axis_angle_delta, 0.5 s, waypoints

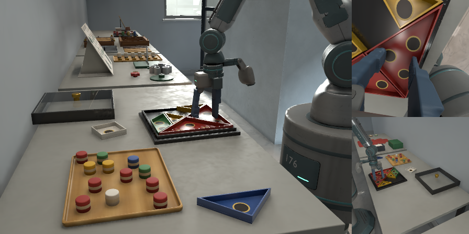R 302 -269 29, -5 1 -100, -99 15 5, 56. Base. Camera 854 653 394, -38 -86 -33, -91 41 0

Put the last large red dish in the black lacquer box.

position: 0.4 1.0 3.3; rotation: -0.01 -0.08 1.00 1.7
base: 0.0 0.0 0.0
